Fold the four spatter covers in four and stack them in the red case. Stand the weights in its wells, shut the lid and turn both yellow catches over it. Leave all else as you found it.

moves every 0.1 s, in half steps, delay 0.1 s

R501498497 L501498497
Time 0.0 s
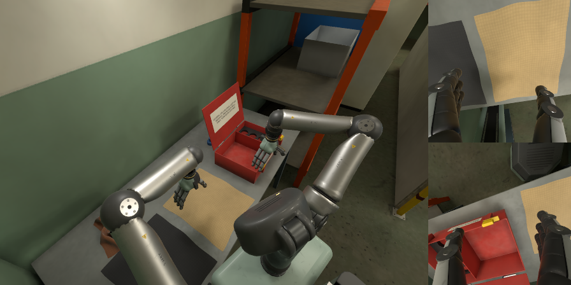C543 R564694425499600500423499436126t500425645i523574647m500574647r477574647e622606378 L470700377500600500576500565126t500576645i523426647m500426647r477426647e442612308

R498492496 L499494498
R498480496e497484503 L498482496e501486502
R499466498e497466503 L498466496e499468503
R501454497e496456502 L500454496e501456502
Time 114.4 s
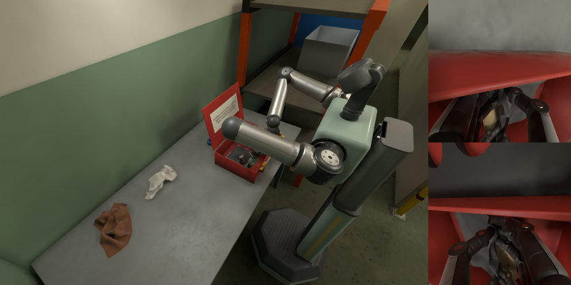C543 R562741482468593519576537446002t500484643i523495644m500503647r477496645e600625522 L541741453471593523424463554000t500514644i523500645m500496648r477504644e517625404

hold
Rt500511496i500500499m500493497r500498499 Lt500488495i500502499m500510495r500501499
Rt500502499i500512502m500505499r500510501 Lt500498498i500491501m500497498r500489502
Rt500493501i500522503m500514500r500518502 Lt500508501i500484502m500483499r500482502
R504498498t500489502i500527503m500520500r500523502 L503498497t500513502i500478502m500486499r500477502
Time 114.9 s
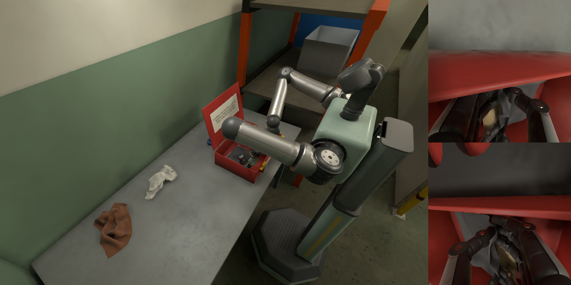C543 R562741483468593519576537446003t500485643i523499644m500506646r477500645e600624522 L541741453471593523424463554002t500514643i523496645m500494647r477500645e517625404

R503498497499498498500t500487502m500519500r500518501 L503498497499500498500t500515502i500482501m500482499r500482501
R503498497t500492501i500514500m500512500r500515500 L503498497t500509501i500488501r500485501
R503498497499500498500m500505500 L503498497499500498500t500504500i500494500m500493500r500491500
Rt500499500
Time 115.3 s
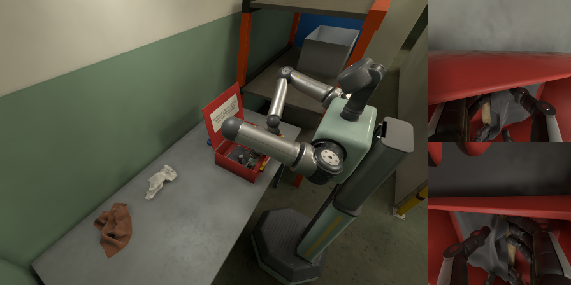C543 R563741482469593519577536447034t500473645i523524646m500525646r477523646e600624522 L542741453472593523424464554034t500527645i523476647m500476646r477477647e517625403

L504498498499498498500
R504496498497500499500 L504498498
L504498498499500498500
hold
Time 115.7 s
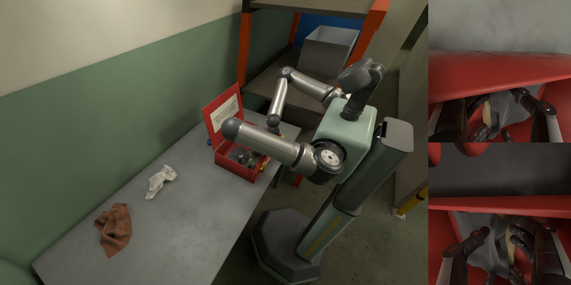C543 R563741482470594517577535446035t500473645i523525646m500525647r477525646e601624523 L542741452473594522423465554034t500527645i523475647m500475647r477475647e517625402

R501498497 L501498497
L501498497
hold
hold
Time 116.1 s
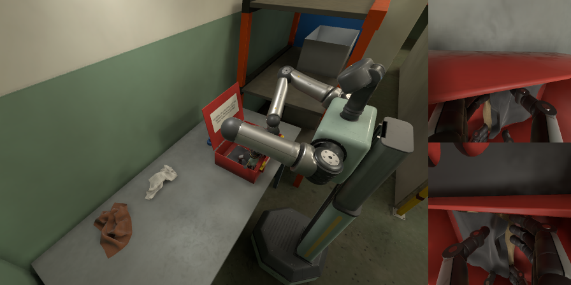C543 R563741482470594517577535446035t500473645i523525646m500525647r477525646e601624523 L542741452473594522423466554034t500527645i523475647m500475647r477475647e517625402

R507500497498500494500 L507498497496500495500
R510500493493500488500 L510498493492500491500
R513500490488500483500 L516500491488500483500
R516500487486500478500 L519500490486500478500
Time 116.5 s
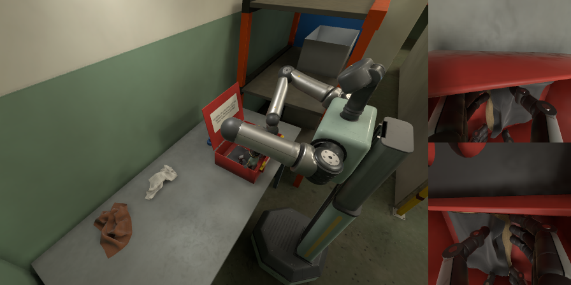C543 R564741481475596514579528445035t500473645i523525646m500525647r477525646e602624524 L543741451478596518421472555034t500527645i523475647m500475647r477475647e516625401

R520500485485500474500 L520500485483500475500
R521498487483500475500e509498507 L518496486481502476500
R513482490488500481500 L514480492486502482500
R507464495493500488500 L507464495493500490500
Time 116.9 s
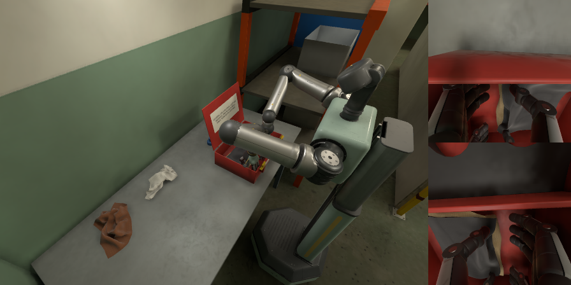C543 R568740478494600501582506443035t500473645i523525646m500525647r477525646e604623526 L548740449497600505419494558034t500527645i523475647m500475647r477475647e515624397

R504454498495500493500 L505454496495500493500e501468487
R503452501496500495500 L501452497496500495500e504464490
R500452504498500496500 L498452501497500497500
R499452507 L492452501
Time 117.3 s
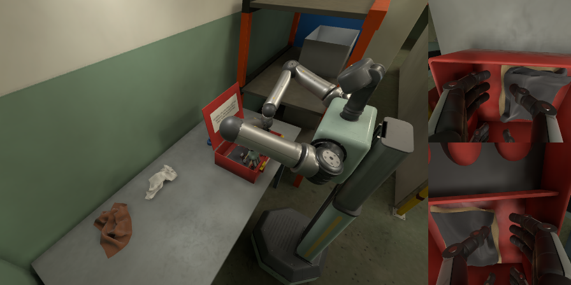C543 R569730478498600498582501443035t500473645i523525646m500525647r477525646e608616527 L548730448501600502418499558034t500527645i523475647m500475647r477475647e515617394

R495452509501500497500 L490452502
R493454509 L489452500498500501500
R493454509 L487452501
R493452509 L488452503
